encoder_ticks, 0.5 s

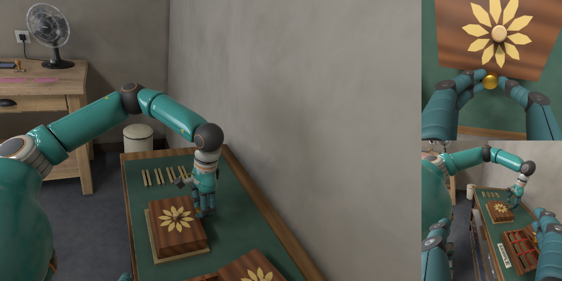R joints 29 68 77 144 -40 76 -100, 244 -206 1121, 36 88 -29, 92 -28 28, 126, tips 0 -75 146, 12 74 147, -12 74 147. L joints 136 56 -88 93 -69 89 163, 524 86 934, -1 1 -100, -13 99 1, 16, tips 0 17 145, 12 -16 146, -12 -17 146. Torso joints 347. Base. Camera 311 -433 1481, 34 80 -50, 94 -33 11
2381,2824,2920,3685,1598,2911,908,126,0,-75,146,12,74,147,-12,74,147,3593,2680,1049,3108,1261,3058,3904,16,0,17,145,12,-16,146,-12,-17,146,347,0,0,2048

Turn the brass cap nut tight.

2382,2827,2922,3683,1599,2911,910,126,0,-75,146,12,74,147,-12,74,147,3564,2675,1097,3102,1239,3090,3375,1,0,3,140,12,-6,143,-12,-7,143,346,0,0,2048
